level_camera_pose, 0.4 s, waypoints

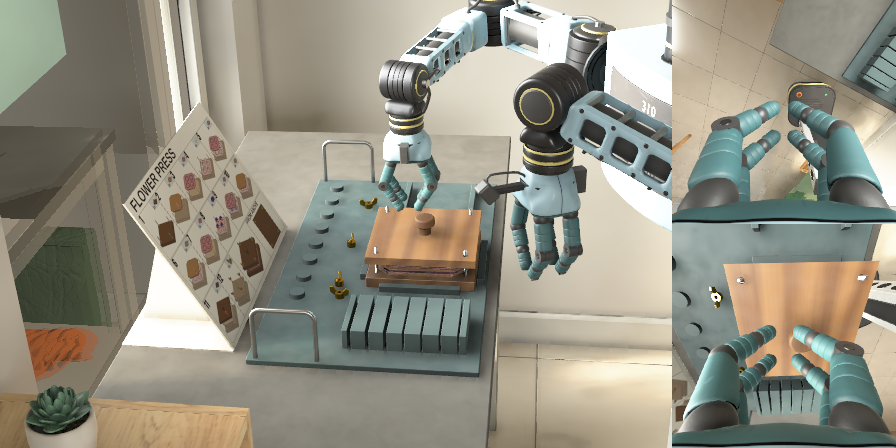R 86 895 1770, 3 100 -1, 98 -3 -18, 17, tips 19 -16 131, 19 17 131, -19 16 131, -19 -17 131. L 224 712 1215, 0 100 0, -27 0 96, 8, tips 19 12 131, 19 -12 131, -19 -12 131, -19 12 131. Base. Camera 1028, -2 47 88, 100 5 0
R522724692503600499598497482017t500500500i500500500m500500500r500500500 L556678554500600500473500596008t500500500i500500500m500500500r500500500 B500500500

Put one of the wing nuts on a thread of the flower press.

R494726706518598497597482484000t500510496i500485494m500484493r500516494 Lm500500501
